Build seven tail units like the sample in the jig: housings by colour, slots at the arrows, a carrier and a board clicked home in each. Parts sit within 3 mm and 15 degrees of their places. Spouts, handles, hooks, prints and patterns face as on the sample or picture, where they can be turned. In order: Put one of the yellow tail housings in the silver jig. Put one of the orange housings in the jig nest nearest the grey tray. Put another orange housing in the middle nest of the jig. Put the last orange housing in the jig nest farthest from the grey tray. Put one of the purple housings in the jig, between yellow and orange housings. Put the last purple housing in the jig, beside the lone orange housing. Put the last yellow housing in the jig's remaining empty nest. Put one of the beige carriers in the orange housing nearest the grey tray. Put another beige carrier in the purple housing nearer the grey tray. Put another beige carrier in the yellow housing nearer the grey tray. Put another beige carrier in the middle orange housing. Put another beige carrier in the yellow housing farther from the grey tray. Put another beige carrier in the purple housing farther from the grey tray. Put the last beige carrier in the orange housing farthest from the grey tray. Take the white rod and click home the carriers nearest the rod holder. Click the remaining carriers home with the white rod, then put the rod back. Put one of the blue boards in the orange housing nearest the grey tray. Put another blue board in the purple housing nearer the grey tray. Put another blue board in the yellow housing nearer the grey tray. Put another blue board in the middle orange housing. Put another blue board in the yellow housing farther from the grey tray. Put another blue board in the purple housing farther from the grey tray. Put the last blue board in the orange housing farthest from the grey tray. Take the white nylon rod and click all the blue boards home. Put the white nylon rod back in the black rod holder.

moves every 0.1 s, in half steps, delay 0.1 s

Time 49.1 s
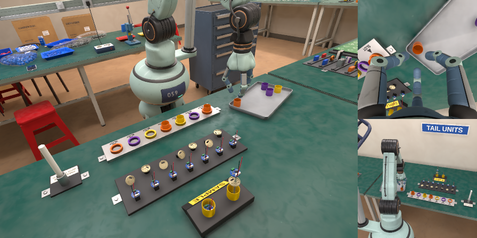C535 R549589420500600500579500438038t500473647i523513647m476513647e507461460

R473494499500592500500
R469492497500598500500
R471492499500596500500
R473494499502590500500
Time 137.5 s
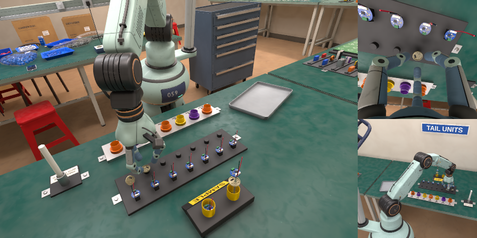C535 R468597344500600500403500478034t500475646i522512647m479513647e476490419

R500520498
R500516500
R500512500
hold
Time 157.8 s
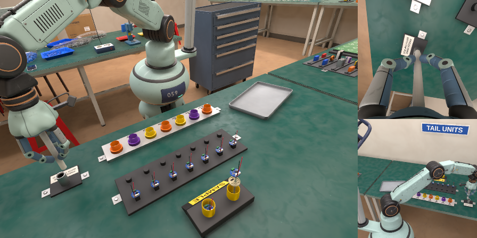C535 R417583345500600500531500405010t500488646i512507646m489506647e453490421

R570498565
R561498560
R549502546
R534504531
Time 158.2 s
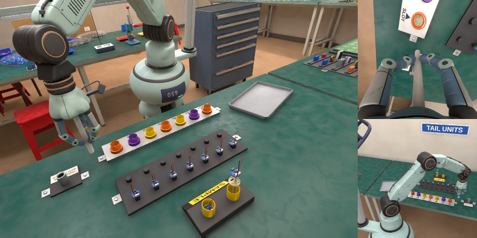C535 R430582357500600499531499405010t500488646i512507646m489506647e460479428

R517504515
hold
hold
hold
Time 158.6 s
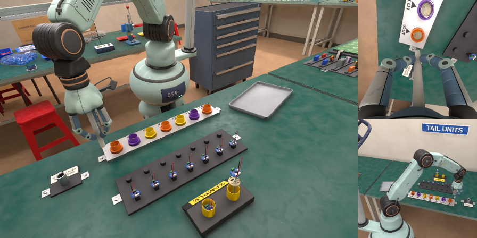C535 R435583361500600500531500405010t500488646i512507646m489506647e463476431

R510500510
R520502521
R525504528
R523508528
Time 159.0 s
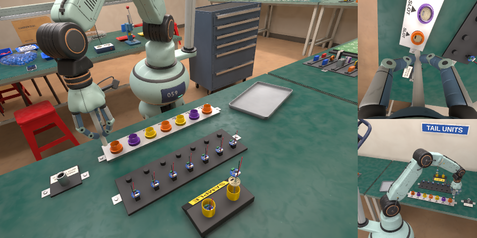C535 R438583364500600500531500405010t500488646i512507646m489506647e465474433

R518514519
R510518510
R505526503
R500530502
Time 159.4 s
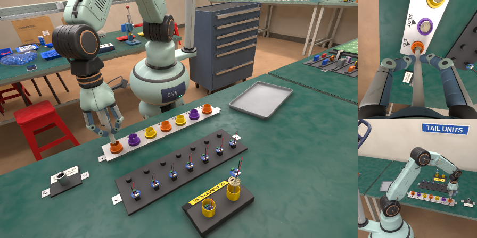C535 R441586368500600500531500405010t500488646i512507646m489506647e466473434

R500526500
R500520500
R500518500
R500522500
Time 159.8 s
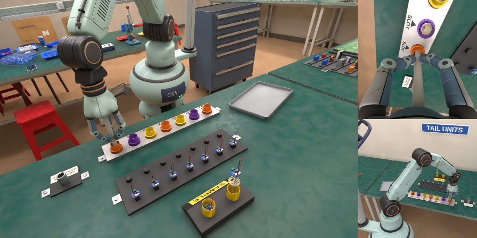C535 R441591368500600500532500405010t500488646i512507646m489506647e466475431

R500530500
R500536500
hold
R500536502
